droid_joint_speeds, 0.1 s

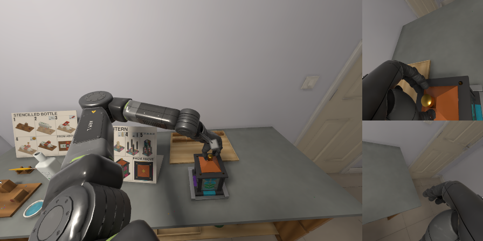R joints 118 32 -60 99 83 -115 64, 417 -127 521, 0 0 -100, 100 0 0, 96, tips 15 -12 123, 21 106 124, 4 106 125, -13 107 122, -28 104 102. L joints 117 69 -114 132 67 -59 56, 409 225 223, 0 -3 -100, -97 25 -1, 36, tips 15 -22 125, 24 -73 126, 7 -73 125, -10 -41 66, -22 -40 59. Torso joints 298. Base. Head 44 31. Camera 75 64 630, 59 59 -54, 70 -72 -3

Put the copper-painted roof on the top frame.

[0.00, 0.00, 0.00, 0.00, 0.00, 0.00, 0.00, 0.00, 0.000, 0.000, 0.000, 0.000, 0.000, 0.000, 0.000, 0.000, 0.000, 0.000, 0.000, 0.000, 0.000, 0.000, 0.000, 0.22, -0.01, 0.20, -0.02, 0.40, -0.23, -0.15, 0.62, 0.000, 0.000, 0.000, 0.000, 0.000, 0.000, 0.000, 0.000, 0.000, 0.000, 0.000, 0.000, 0.008, 0.010, 0.008, 0.000, 0.000, 0.000, 0.00, 0.00, 0.00]
